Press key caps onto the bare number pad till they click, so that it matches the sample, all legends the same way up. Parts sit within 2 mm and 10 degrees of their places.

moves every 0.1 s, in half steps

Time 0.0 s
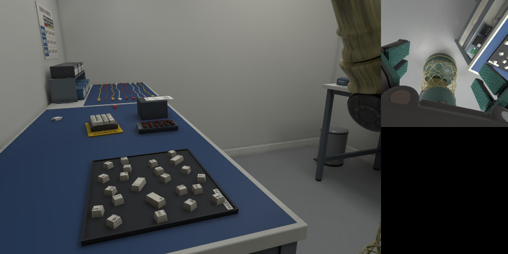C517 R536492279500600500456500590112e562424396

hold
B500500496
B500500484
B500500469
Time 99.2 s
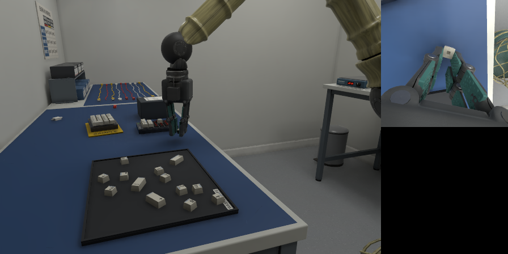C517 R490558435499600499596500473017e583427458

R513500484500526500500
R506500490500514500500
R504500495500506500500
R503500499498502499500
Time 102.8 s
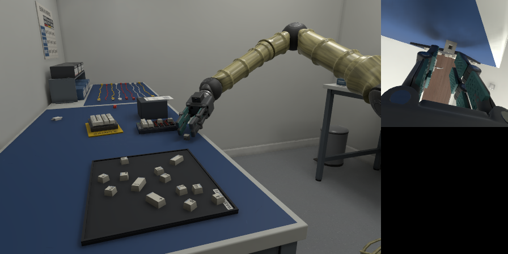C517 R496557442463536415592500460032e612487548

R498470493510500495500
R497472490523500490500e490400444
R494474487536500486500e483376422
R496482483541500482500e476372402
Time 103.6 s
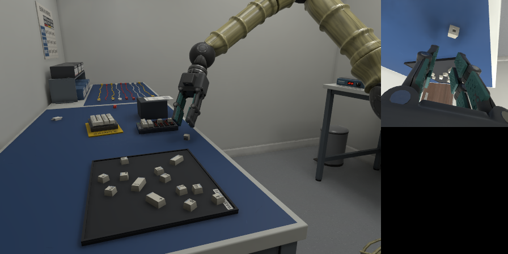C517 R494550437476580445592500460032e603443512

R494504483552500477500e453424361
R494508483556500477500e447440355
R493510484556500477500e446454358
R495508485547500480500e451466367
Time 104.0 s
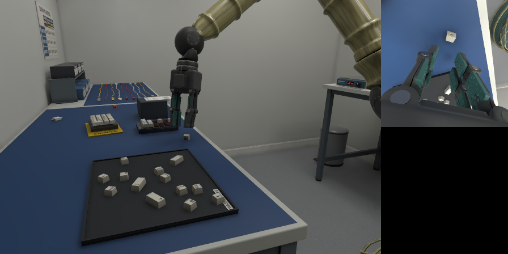C517 R493552434492598482592500460032e592430481

R497506490534500485500e464476389
R500506496520500493500e480490432
R501502498510500497500
R500500500
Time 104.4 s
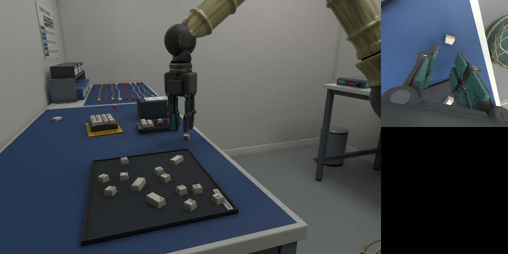C517 R492553433499600499591500459032e587427465

hold
hold
hold
R502502501
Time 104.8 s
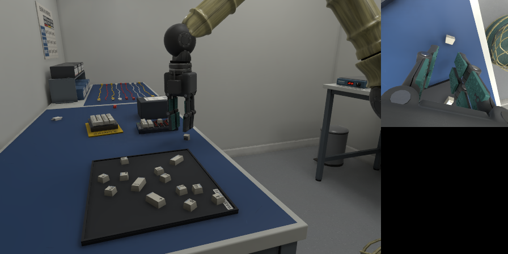C517 R492553433499600499591500460032e586427465

R501504503
R503512508
R506520511
R506528511
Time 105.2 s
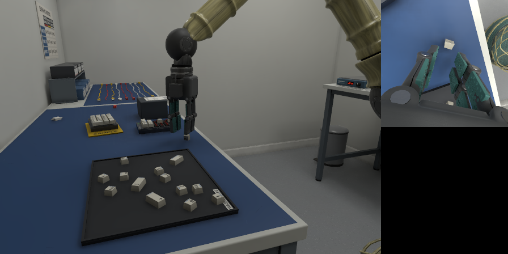C517 R493555434499600499591500460032e586427466

R505534509
R502530505
R500524500
R501514498e490508505
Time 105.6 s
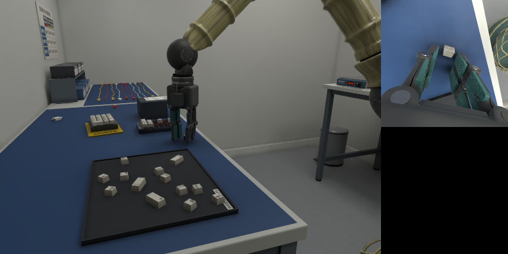C517 R494562436499600499591500460032e583429465

R501506498e495506507
Re497502501
R500500500
hold
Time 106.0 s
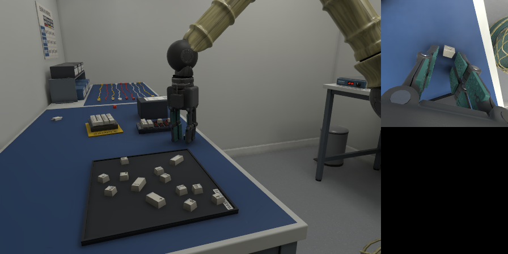C517 R494563435499600499591500460032e582429466

hold
R500500500501500498468
hold
hold
hold
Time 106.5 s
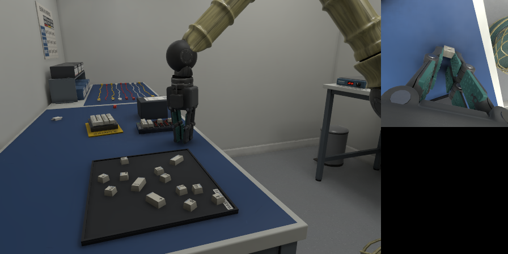C517 R494563436500600499591500460016e582429466

hold
hold
R500496500
R500492500
R501488498499500502500
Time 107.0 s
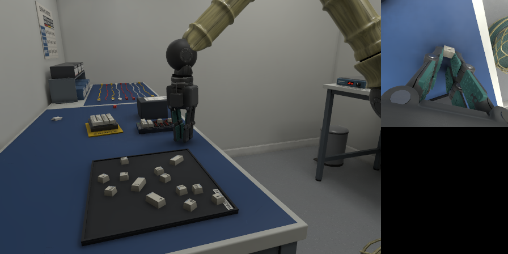C517 R493562436500600499591500460016e582429466

R501484498497500501500
R502484501492500503500
R502484505487500506500
R504486506477500508500
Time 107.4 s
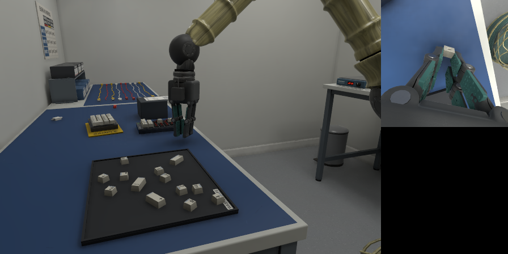C517 R494559436497600494591500460016e586429471

R504490506470500512500
R503494510464500516500e538542629
R505494510461500517500e541556641
R506496511461500517500e541570641
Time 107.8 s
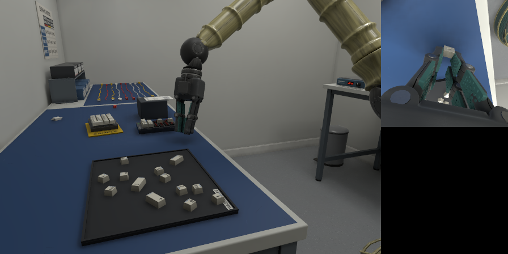C517 R495557438485593465591500460016e594437497

R505498510461500517500e540584638
R505502510462500515500e538598633
R505504510462500515500e537604624
R506504511461500517500e537602607
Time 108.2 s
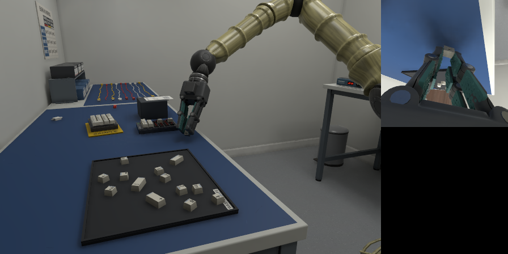C517 R496557440474576441591500459016e603457525

R506504511461500517500e537602592
R505506509462500515500e535614587
R505510509462500515500e533632586
R505510509466500515500e532634577
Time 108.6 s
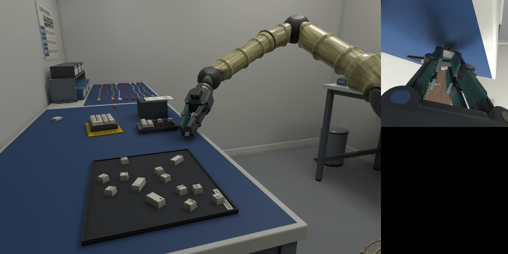C517 R497559443466553422591500459016e611481544

R503508508474500511500
R502506505482500508500
R502506501490500505500
hold
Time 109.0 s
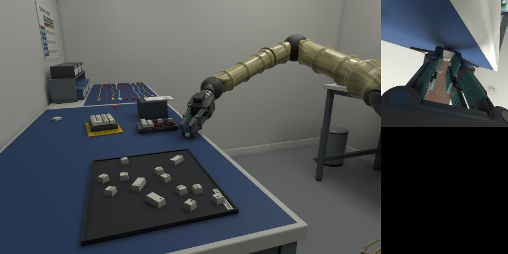C517 R497559444463540416591500459016e616500553

R501506498
hold
hold
R501506498503500499515
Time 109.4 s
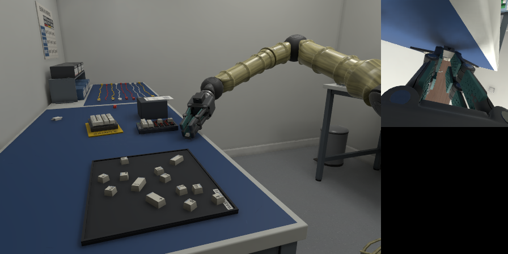C517 R497559444463540417591500459017e616501553

hold
hold
hold
hold
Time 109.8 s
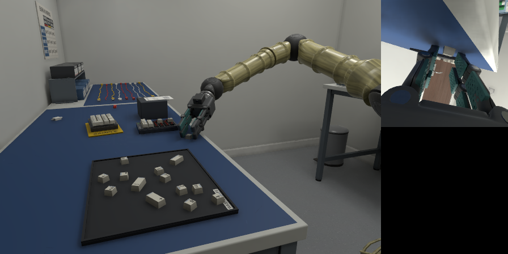C517 R497560444463541417591500459032e616500553

hold
hold
R501496498
R501490498
R501484498
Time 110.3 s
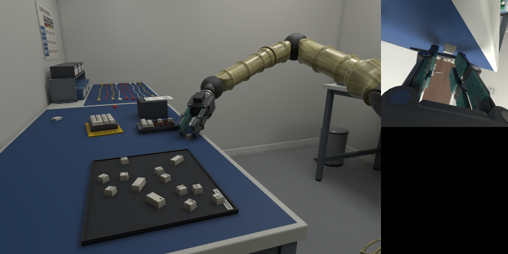C517 R497559444463542417591500459032e616499553

R499478497
R499474497503500499500
R500474496510498495500
R497474490523498490500
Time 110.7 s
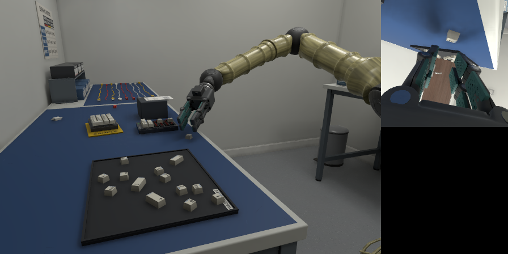C517 R497553444465547419592500460032e616493551

R494478487534500485500e473368431
R495486485543500483500e467362414
R495494485549500480500e460368400
R493498484552500477500e451378390
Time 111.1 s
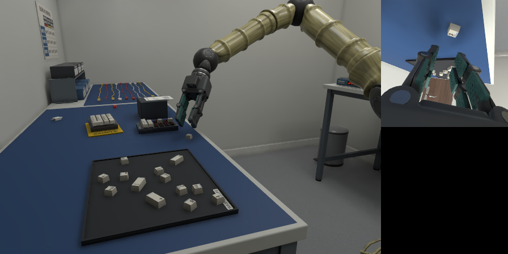C517 R496551441472571436592500460032e609465534

R492502482556502477500e442396385
R493504480556500477500e438416385
R494506483552500477500e436434389
R492508486549500479500e440438380
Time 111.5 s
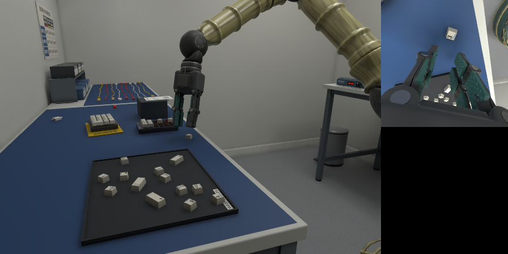C517 R495552438487594470591500459032e596446510

R494508489544500481500e446442376
R496506488538500485500e457454386
R500504494525500491500e471472422
R501504498513500494500
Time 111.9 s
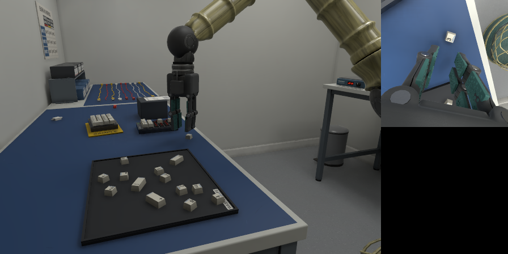C517 R494554436499600497591500459032e586436487

R500502500505500498500
hold
hold
hold
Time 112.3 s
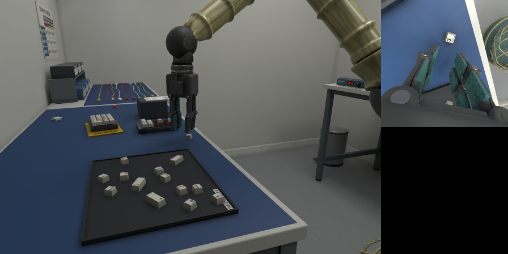C517 R494554436500600499591500459032e585435485

R502502505500500500492
R506504511
R511510521
R514516529e509510525
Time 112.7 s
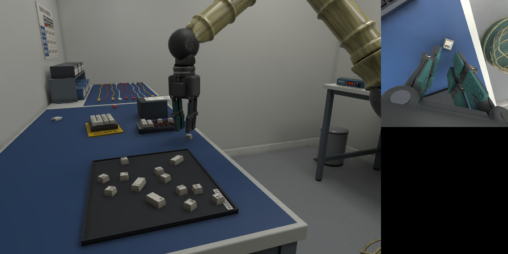C517 R495556439500600499591500459024e586435486

R514520531500498500500
R511518526
R508510514
R502504505
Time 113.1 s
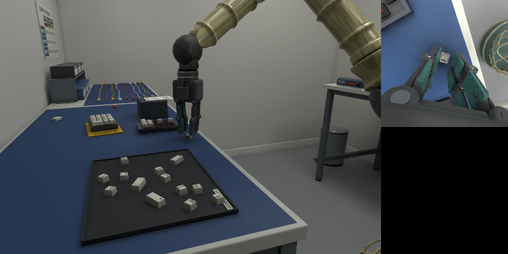C517 R497559444500600499592500460024e588437491

hold
hold
hold
hold
R502506501501500498500
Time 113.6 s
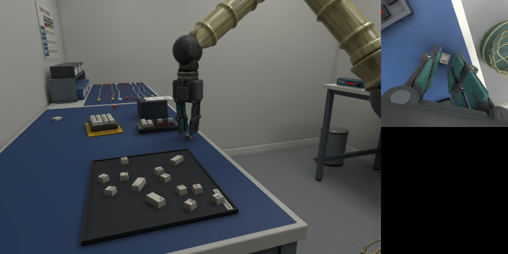C517 R497559444500600499592500460024e588437491

R502512501
R501512498
R501510498
R502506501
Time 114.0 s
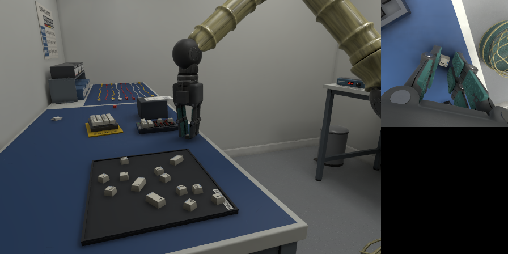C517 R498562444500600499592499460024e587438490

hold
hold
hold
R501500498500500500476
hold
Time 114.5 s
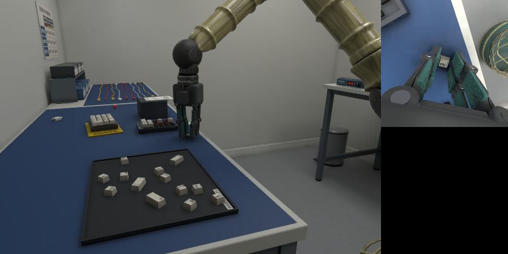C517 R498562444500600499592499460024e587438490

hold
hold
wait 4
R500496500
R500488500
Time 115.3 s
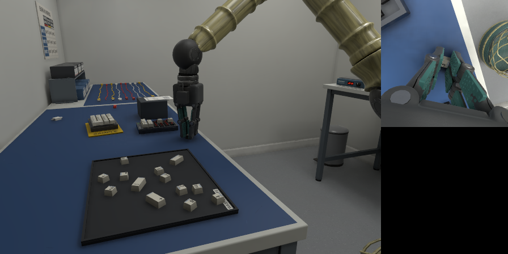C517 R498562444500600499592499460015e587438490

R496476505502496501500e510498508
R489460513502490501500e514502518
R475452531500478500500
R460452553498464499500
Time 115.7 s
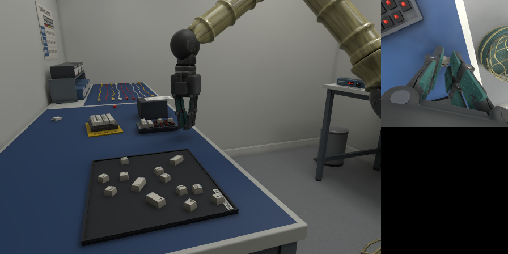C517 R495554448500600500595500469015e589438494

R446464571500452500500e494542558
R441484580500446500500e483554560
R442500576500448500500e478554551
R450512568502454501500e476550538
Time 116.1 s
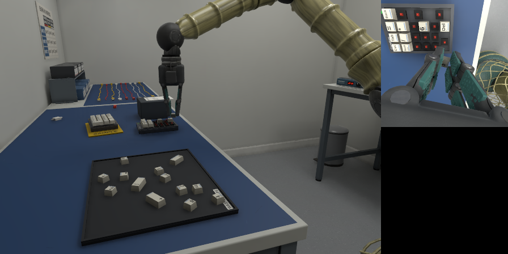C517 R483549464501600499600499506015e587449507

R460516553502462501500
R473516537502472501500
R482510523501482503500
R490504509499492502500
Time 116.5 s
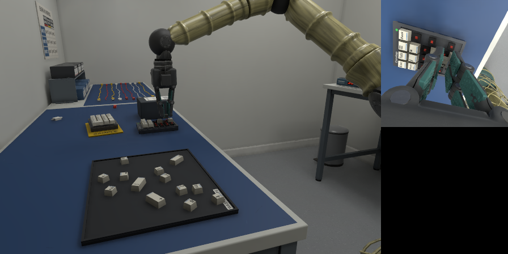C517 R476552473501600500596499527015e584456511

R497502503500498500500
R500502500
hold
hold
hold
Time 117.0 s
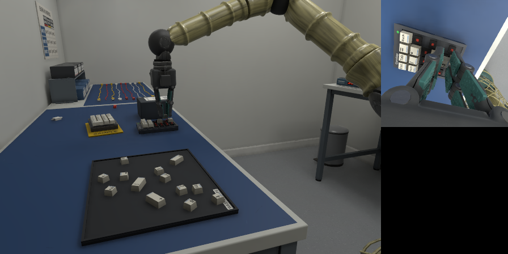C517 R476553474500600500596500529015e583456511

R501508498
R503514499
R500514500
R500510500
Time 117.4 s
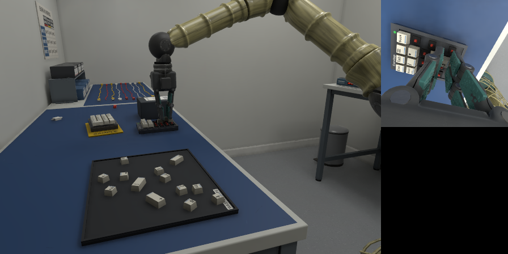C517 R476555474500600499596500529015e583457511

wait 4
R500504500
R500506500
hold
hold
R500506500500498500510
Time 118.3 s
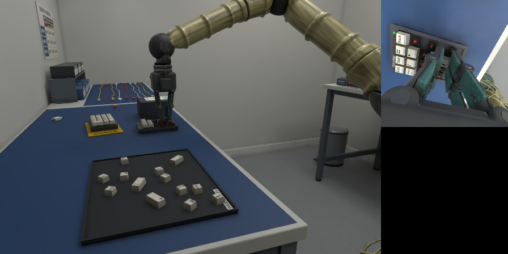C517 R476556474500600499596500529015e582457511

R500506500500498500509e499508508
R500506500500500500500
hold
hold
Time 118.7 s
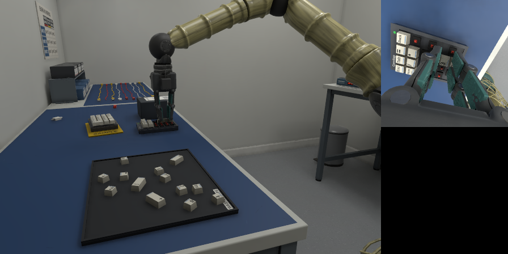C517 R476556474500600499595500530023e583458512

hold
R499502497
R497494492
R491490484
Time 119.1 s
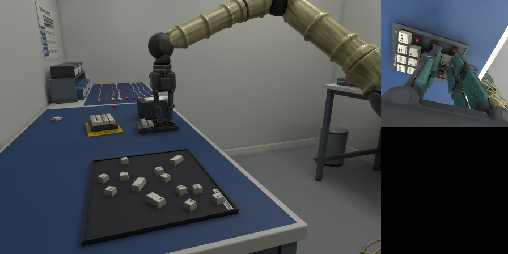C517 R475555473500600499595500530024e582457512

R486490475
R486496475
R489504483
R497512492
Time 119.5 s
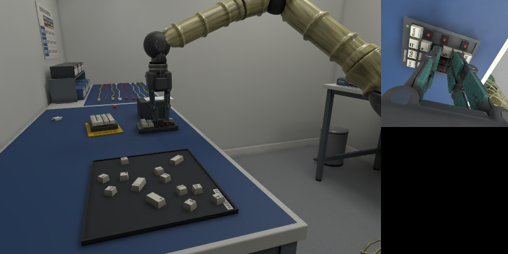C517 R472555469500600500595500530024e579456508

R499520497
R500520500
R500520500
hold
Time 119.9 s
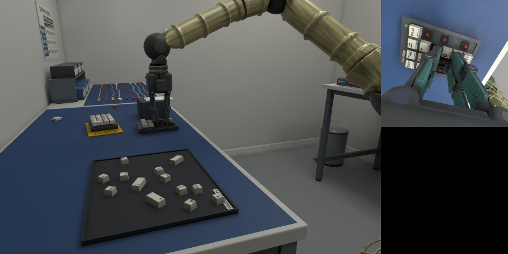C517 R473556469500600500595500530024e578456507

hold
R498514499e500512511
R499506497497498501500e502510512
R499492487497492501500e502504505
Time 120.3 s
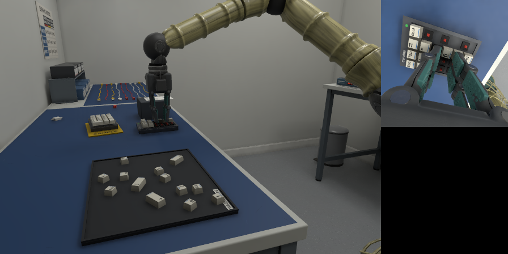C517 R472556469500600501595499531024e578457508

R501476470497480501500
R500470440497460501500
R502474413498440499500e481500482
R502488391500426500500e467506474
